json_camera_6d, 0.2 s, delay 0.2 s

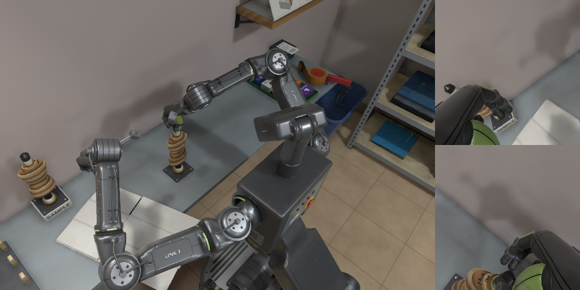R -155 -63 1202, -5 67 74, -76 -50 40, 20, tips 21 37 121, 23 72 125, 6 72 126, -10 40 66, -21 39 59. L -358 81 1029, -6 67 74, 73 54 -42, 60, tips 15 -9 124, 23 -84 125, 7 -84 125, -10 -40 66, -21 -39 59. Base. Camera 1123, 6 -67 -74
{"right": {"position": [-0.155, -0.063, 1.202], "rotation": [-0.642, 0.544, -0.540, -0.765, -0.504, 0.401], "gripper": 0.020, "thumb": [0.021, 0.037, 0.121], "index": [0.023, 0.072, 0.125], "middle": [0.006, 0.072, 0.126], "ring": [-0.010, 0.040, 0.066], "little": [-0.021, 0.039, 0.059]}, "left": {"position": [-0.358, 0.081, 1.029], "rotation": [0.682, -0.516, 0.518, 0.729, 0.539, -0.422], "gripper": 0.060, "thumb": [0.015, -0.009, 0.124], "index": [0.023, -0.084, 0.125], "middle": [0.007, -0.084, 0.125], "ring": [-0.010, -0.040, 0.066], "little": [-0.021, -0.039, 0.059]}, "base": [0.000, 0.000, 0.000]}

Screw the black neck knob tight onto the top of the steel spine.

{"right": {"position": [-0.149, -0.070, 1.207], "rotation": [-0.642, 0.551, -0.534, -0.765, -0.505, 0.400], "gripper": 0.006, "thumb": [0.018, 0.049, 0.117], "index": [0.023, 0.063, 0.123], "middle": [0.006, 0.063, 0.122], "ring": [-0.010, 0.040, 0.063], "little": [-0.021, 0.039, 0.057]}, "left": {"position": [-0.357, 0.080, 1.030], "rotation": [0.681, -0.516, 0.519, 0.729, 0.540, -0.421], "gripper": 0.060, "thumb": [0.015, -0.009, 0.124], "index": [0.023, -0.084, 0.125], "middle": [0.007, -0.084, 0.125], "ring": [-0.010, -0.040, 0.066], "little": [-0.021, -0.040, 0.059]}, "base": [0.000, 0.000, -0.001]}
